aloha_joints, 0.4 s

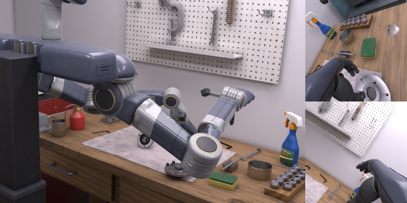R joints 80 69 -74 94 79 -32 -4, 600 -361 280, 58 21 -79, 79 10 60, 96, tips 15 -12 123, 21 106 124, 4 106 125, -13 107 122, -28 104 102. L joints -24 67 -57 46 44 -69 17, 511 -221 87, -12 12 -99, -70 70 17, 50, tips 15 -15 124, 24 -79 125, 6 -79 125, -10 -40 66, -21 -39 60. Torso joints 678. Base. Camera -739 -943 677, 78 57 -26, 60 -80 4
[-0.415, 1.173, -1.002, 0.805, 0.759, -1.202, 0.305, 0.52, 0.015, -0.015, 0.124, 0.024, -0.079, 0.125, 0.006, -0.079, 0.125, -0.010, -0.040, 0.066, -0.021, -0.039, 0.060, 1.392, 1.198, -1.292, 1.638, 1.385, -0.559, -0.067, 1.00, 0.015, -0.012, 0.123, 0.021, 0.106, 0.124, 0.004, 0.106, 0.125, -0.013, 0.107, 0.122, -0.028, 0.104, 0.102, 0.678, 0.000, 0.000, 0.000]

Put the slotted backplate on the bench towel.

[-0.423, 1.161, -1.002, 0.786, 0.754, -1.180, 0.300, 0.52, 0.015, -0.014, 0.124, 0.024, -0.079, 0.125, 0.006, -0.079, 0.125, -0.010, -0.040, 0.065, -0.021, -0.039, 0.060, 1.392, 1.198, -1.292, 1.638, 1.385, -0.560, -0.067, 1.00, 0.015, -0.012, 0.123, 0.021, 0.106, 0.124, 0.004, 0.106, 0.125, -0.013, 0.107, 0.122, -0.028, 0.104, 0.102, 0.678, 0.000, 0.000, 0.000]
